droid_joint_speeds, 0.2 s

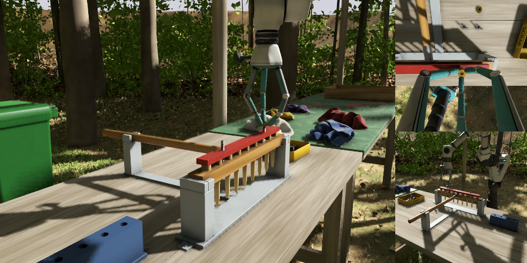R joints 154 14 94 123 40 48 -123, 185 -625 192, 0 -1 -100, -99 -14 0, 17, tips 0 -13 199, 14 8 199, -12 8 199. Torso joints 315. Base. Camera 636 206 369, -29 -93 -21, -95 30 -1

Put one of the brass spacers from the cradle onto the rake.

[0.00, 0.08, 0.07, 0.02, 0.05, -0.11, -0.03, 0.99, 0.000, 0.000, 0.000, 0.000, 0.000, 0.000, 0.000, 0.000, 0.000, 0.000, 0.000, 0.000, 0.00]
